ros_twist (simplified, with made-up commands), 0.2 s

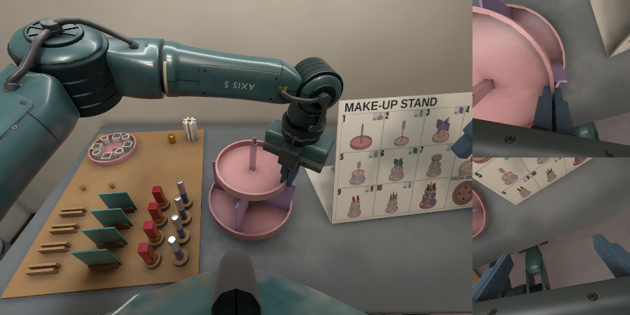R 302 -351 319, -1 -1 -100, -16 -99 1, 110. L 397 -108 151, 0 1 -100, -54 -84 -1, 2. Base. Camera 111 0 498, 71 0 -70, 0 -100 0

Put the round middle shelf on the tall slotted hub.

right_twist: {linear: {x: 0.000, y: 0.000, z: 0.000}, angular: {x: 0.00, y: 0.00, z: 0.00}}
right_gripper: {position: 0.110}
left_twist: {linear: {x: 0.000, y: -0.001, z: -0.034}, angular: {x: 0.00, y: 0.00, z: 0.00}}
left_gripper: {position: 0.000}
cmd_vel: {linear: {x: 0.000, y: 0.000}, angular: {z: 0.00}}
